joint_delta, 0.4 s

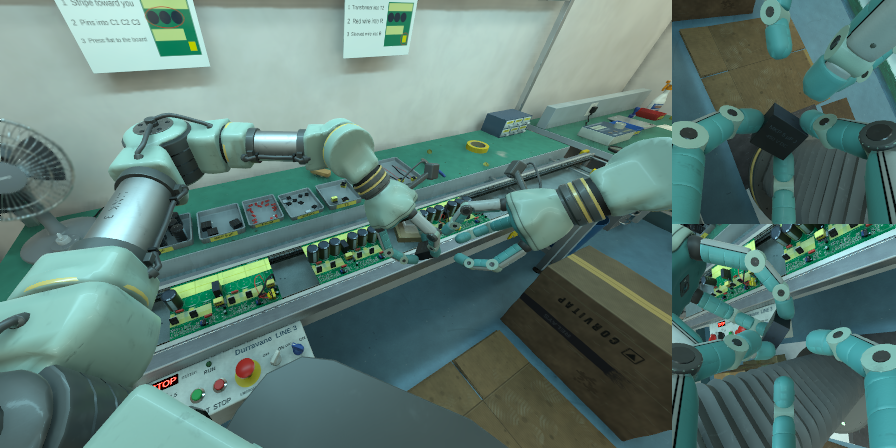R joints 105 44 -99 108 -69 59 -53, 448 -35 362, -1 69 -72, 0 -72 -69, 41, tips 0 -28 146, 25 14 147, -25 14 146. L joints 96 38 -92 110 -82 57 -69, 440 14 329, -1 -71 -70, -49 -61 62, 33, tips 0 23 146, 22 -13 146, -22 -13 146. Torso joints 356. Base. Head 22 42. Camera 76 53 675, 70 27 -66, 38 -93 2

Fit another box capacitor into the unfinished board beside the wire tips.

R506532503531499497501499t500500500i500500500m500500500 L515485495526475488553485t500496499i482504492m520505491 B500489545
